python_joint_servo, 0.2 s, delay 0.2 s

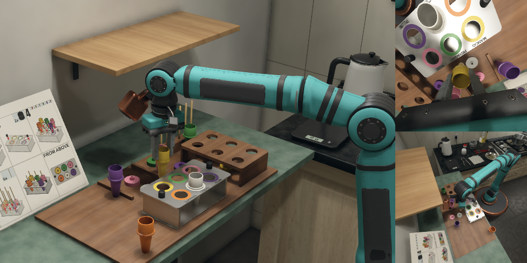R joints -36 5 88 0 87 39, 587 375 1025, 0 0 -100, 5 100 0, 36. Camera -777 1282 1885, 72 -54 -43, -58 -81 4
arm.servo_j([-0.622, 0.081, 1.532, -0.004, 1.525, 0.676])
arm.gripper.move(0.036)

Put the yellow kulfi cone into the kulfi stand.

arm.servo_j([-0.769, 0.141, 1.393, 0.000, 1.604, 0.823])
arm.gripper.move(0.032)
